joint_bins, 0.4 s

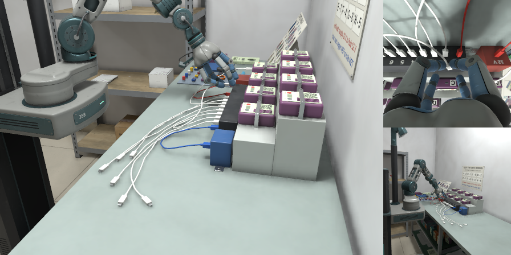R joints -86 52 25 115 18 8 -21, 529 350 899, 59 3 -81, 54 73 42, 44, tips 0 -16 156, 20 0 157, 0 48 165, -43 0 166. Torso joints 571. Base. Camera 743 -795 1276, -26 86 -44, 96 28 -1

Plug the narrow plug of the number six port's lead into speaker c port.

127 128 128 128 130 128 129 68 128 128 128 128 128 128 128 134 128 122 128 128 128 128 128 128
